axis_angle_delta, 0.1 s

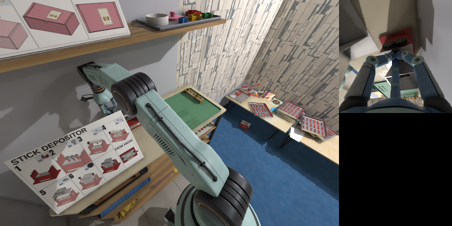R 647 49 1012, -2 -2 -100, 56 -83 0, 2, tips 0 -9 147, 8 4 147, -8 5 147. Base. Camera 27 155 1542, 50 -48 -73, -69 -72 0

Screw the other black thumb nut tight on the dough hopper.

position: 0.0 -0.2 -0.9; rotation: -0.03 -0.01 -1.00 30.5; gripper: 0.8; thumb: 0.0 -0.3 0.2; index: 0.0 0.4 0.1; middle: -0.3 0.1 0.1
base: 0.0 0.0 0.0
